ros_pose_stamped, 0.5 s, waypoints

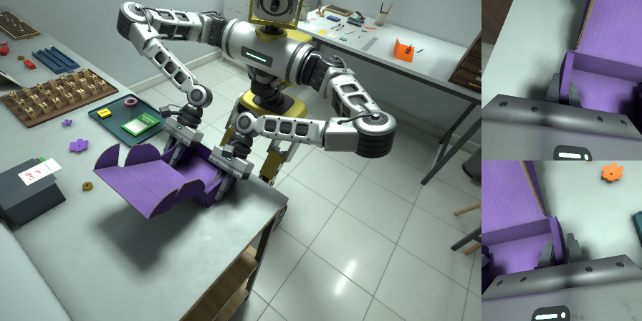R 479 -33 30, 64 -3 -76, -3 -100 1, 23. L 479 150 25, 64 2 -76, -2 -100 -4, 11. Base. Camera 820 420 618, -59 -36 -72, -59 80 9
right_pose: {position: {x: 0.4789, y: -0.0325, z: 0.0304}, orientation: {x: 0.939, y: -0.012, z: 0.343, w: 0.011}}
right_gripper: {position: 0.0229}
left_pose: {position: {x: 0.4792, y: 0.1501, z: 0.0252}, orientation: {x: -0.939, y: 0.019, z: -0.343, w: 0.016}}
left_gripper: {position: 0.0108}
base: {forward: 0.0000, left: 0.0000, turn_left: 0.000}

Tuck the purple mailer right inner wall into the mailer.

right_pose: {position: {x: 0.4800, y: -0.0313, z: 0.0183}, orientation: {x: 0.939, y: 0.003, z: 0.341, w: 0.052}}
right_gripper: {position: 0.0228}
left_pose: {position: {x: 0.4791, y: 0.1489, z: 0.0192}, orientation: {x: -0.939, y: 0.019, z: -0.344, w: 0.013}}
left_gripper: {position: 0.0085}
base: {forward: 0.0000, left: 0.0001, turn_left: 0.000}
